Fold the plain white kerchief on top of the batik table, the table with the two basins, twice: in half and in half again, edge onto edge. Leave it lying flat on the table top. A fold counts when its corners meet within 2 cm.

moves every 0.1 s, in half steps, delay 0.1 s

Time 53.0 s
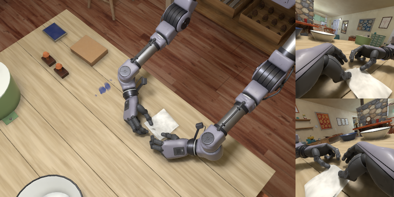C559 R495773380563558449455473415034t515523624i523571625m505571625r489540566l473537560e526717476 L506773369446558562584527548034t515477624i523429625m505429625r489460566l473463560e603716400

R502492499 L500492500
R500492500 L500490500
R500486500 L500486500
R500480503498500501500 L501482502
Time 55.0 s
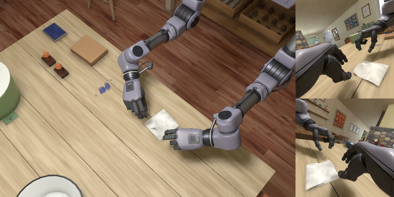C559 R495762388533582453487454412034t515523624i523571625m505571625r489540566l473537560e540727484 L519761365450582529587547516034t515477624i523429625m505429625r489460566l473463560e617728414

R543516437501502494500
R531522448502500496500
R511526465
R499526481
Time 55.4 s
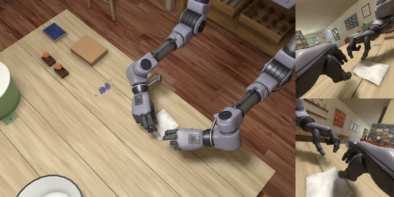C559 R503766376536581454485456411034t515523624i523571625m505571625r489540566l473537560e542724475 L519761365450582529587547516034t515477624i523429625m505429625r489460566l473463560e617728414

R493526493
R492524499
R493520500
R493516500
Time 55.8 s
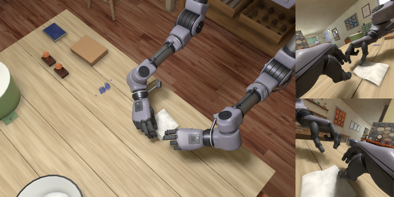C559 R502771374536581454485456411034t515523624i523571625m505571625r489540566l473537560e539722474 L519761365450582529587547516034t515477624i523429625m505429625r489460566l473463560e617728414

hold
hold
hold
hold
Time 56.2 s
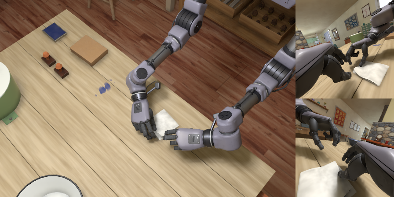C559 R501772374536581454485456411034t515523624i523571625m505571625r489540566l473537560e538722474 L519761365450582529587547516034t515477624i523429625m505429625r489460566l473463560e617728414

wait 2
R500498500
R500494500
R500492500
R500490500
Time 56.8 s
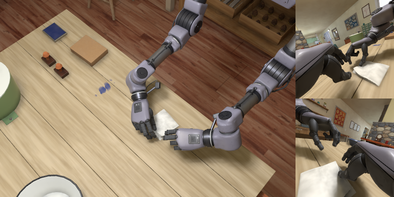C559 R501771374536581454485456411034t515523624i523571625m505571625r489540566l473537560e539722474 L519761365450582529587547516034t515477624i523429625m505429625r489460566l473463560e617728413

R500486500
R498482501
R493472515 L497500502
R486464532 L491502504502500499500
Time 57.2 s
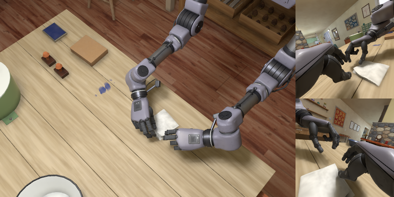C559 R501767375536581454485456411034t515523624i523571625m505571625r489540566l473537560e540723475 L519761365450582529587547516034t515477624i523429625m505429625r489460566l473463560e616728414

R476466552498500504500 L469508515506500498500
R471478563496500508500 L450512524508500497500
R473486562497500510500 L446512527508500497500
R478492548497498507500 L458510523508500497500
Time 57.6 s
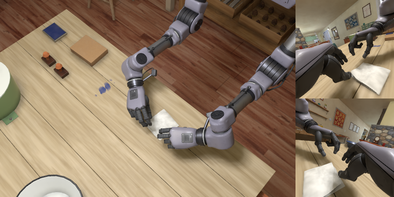C559 R495762387532582452487454412034t515523624i523571625m505571625r489540566l473537560e540728485 L511763369452581533588545518034t515477624i523429625m505429625r489460566l473463560e609726414

R489496525498498504500 L477506512
hold
hold
hold
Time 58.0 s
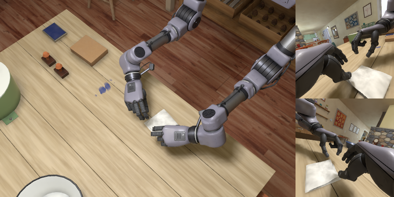C559 R494762390531582452488453412034t515523624i523571625m505571625r489540566l473537560e539728488 L508764371453581535588543519034t515477624i523429625m505429625r489460566l473463560e607724414

hold
hold
L489514498506506498500
L479524495512510496500
L477526492510510497500
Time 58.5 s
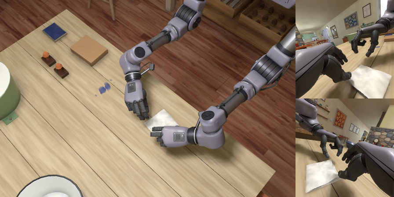C559 R494762390531582452488453412034t515523624i523571625m505571625r489540566l473537560e539728488 L506766370455580540589542517034t515477624i523429625m505429625r489460566l473463560e604721410

L485522493506506498500
L492522496
L496518498
L500516500
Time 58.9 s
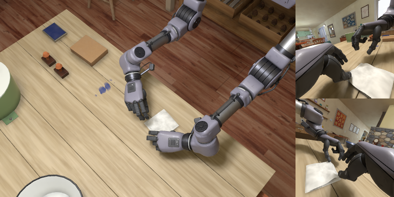C559 R494762390531582452488453412034t515523624i523571625m505571625r489540566l473537560e539728488 L504771369457579543590541516034t515477624i523429625m505429625r489460566l473463560e600716404

L502514503
L501508502
L498502501
hold
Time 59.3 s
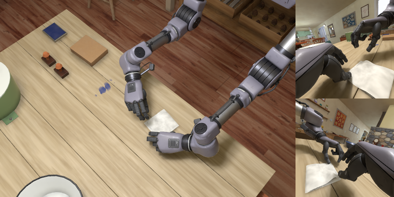C559 R494762390531582452488453412034t515523624i523571625m505571625r489540566l473537560e539728488 L504772370457579543590541516034t515477624i523429625m505429625r489460566l473463560e600716404

hold
R509514491499512498500
R517530483499522496500
R521538482498522494500
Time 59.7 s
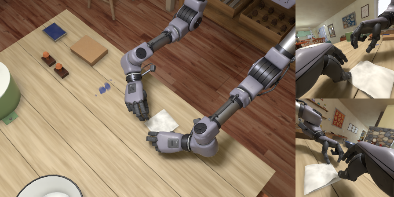C559 R495764388529581449481453414034t515523624i523571625m505571625r489540566l473537560e543729487 L504772370457579543590541516034t515477624i523429625m505429625r489460566l473463560e600716404

R513534483499514496500
R502526489500508500500
R499520491
R496518495
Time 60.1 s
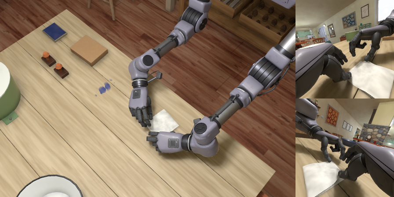C559 R496770385526581447474453416034t515523624i523571625m505571625r489540566l473537560e546730486 L504773370457579543590541516034t515477624i523429625m505429625r489460566l473463560e600716404

R495514496500500500500
R496508498
hold
hold
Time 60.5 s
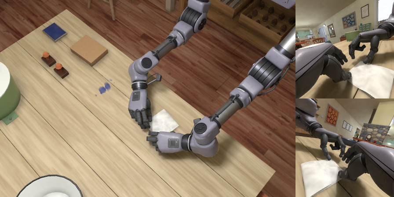C559 R496772385526581447474453416034t515523624i523571625m505571625r489540566l473537560e545729485 L504773370457579543590541516034t515477624i523429625m505429625r489460566l473463560e600716404

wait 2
R500498500 L500498500
R500494500 L500494500
R499492498 L500492500
R500490500 L500490500
R500486500 L500486500
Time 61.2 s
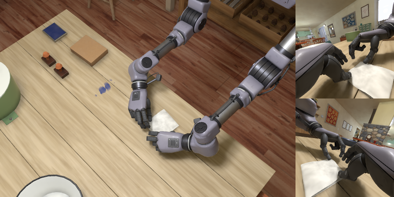C559 R496771385526581447474453415034t515523624i523571625m505571625r489540566l473537560e545729485 L504771370457579543590541516034t515477624i523429625m505429625r489460566l473463560e601717405

R501480502 L503480500
R497470510500496500500 L514470495498500501500
R492462520500494500500 L529462489494498502500
R488468541501488502500 L558466480488494504500
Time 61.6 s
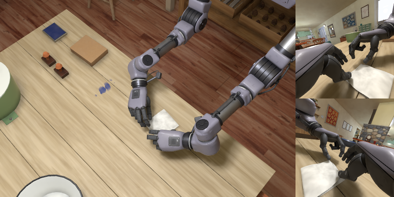C559 R495766386527581448476453415034t515523624i523571625m505571625r489540566l473537560e545730487 L506766369456580542590541516034t515477624i523429625m505429625r489460566l473463560e604720408

R486478555501482504500 L577476476485492506500
R484486556501482504500 L580486477485494506500
R486488542500486503500 L560488481486496505500
R492494520 L531492488
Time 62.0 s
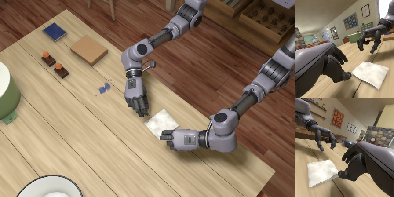C559 R493761396530582451486453413034t515523624i523571625m505571625r489540566l473537560e539730494 L520762365452582531588546515034t515477624i523429625m505429625r489460566l473463560e617728412

R496498508 L512498496498498501500
hold
L500500500
R500498503t500498500i500501500m500502500 L502498499t500502500i500498500m500498500
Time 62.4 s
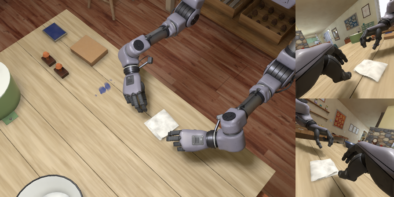C559 R492761398531582451488453413034t515523624i523571625m505571625r489540566l473537560e538730495 L523761364451582529587547516034t515477624i523429625m505429625r489460566l473463560e619729413

R503488518501500502500t500495500i500505500m500505500 L522488499499500498500t500505500i500495500m500495500
R506478535502502503500t500491500i501508500m500508500 L546478501496498498500t500509500i501492500m500492500
R508472551505502504500t500489500i501510500m500510500 L565472505495498496500t500511500i501490500m500490500
R508466559504502505500t500489500i501511500m500511500 L574468506495498496500t500512500i501489500m500489500
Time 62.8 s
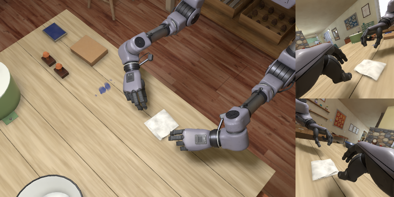C559 R492758403529583452488454412046t515516625i523577625m505577625r489540566l473537560e540732501 L528758363451583527587546516046t515483624i523423625m505423625r489460566l473463560e626732415

R507462561504502505500t500489500i501511500m500511500 L575462505495498496500t500512500i501489500m500489500
R510464562504502505500t500489500i501511500m500511500 L575464505496498498500t500511500i501489500m500489500
R510464562504502505500t500488500i501511500m500511500 L577462504496498498500t500511500i501489500m500489500
R508464559504502505500t500488500i501511500m500511500 L577464504496498495500t500511500i501489500m500489500
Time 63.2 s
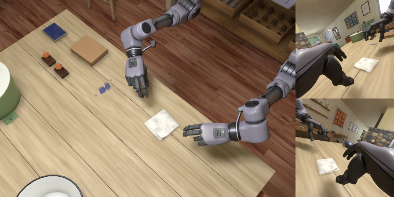C559 R494750415525585454488456411073t515503625i525591625m505591626r489540566l473537560e542734515 L544750364453585523588545515074t515497625i525409626m505409625r489460566l473463560e641734416

R508464559504502505500t501489499m500511500 L577464504496496495500t500511499i501491500m500489500
R508464559504502505500t501491498i501505500m500510500 L574466503495496496500t500509498i501493499m500490499
R509472550502502503500i501506499 L562470504i500495499m500494500
R505476538501502502500 L548476502498500497500t500503499m500497500
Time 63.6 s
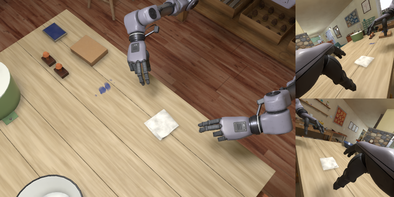C559 R495743428521587456488457410096t515489623i526602625m505605626r489540566l473537560e540732529 L560743365455587519589543516096t515510623i526397625m505395625r489460566l473463560e660732414

R502488520 L526488501499500498500
R500494507 L508496501
hold
hold
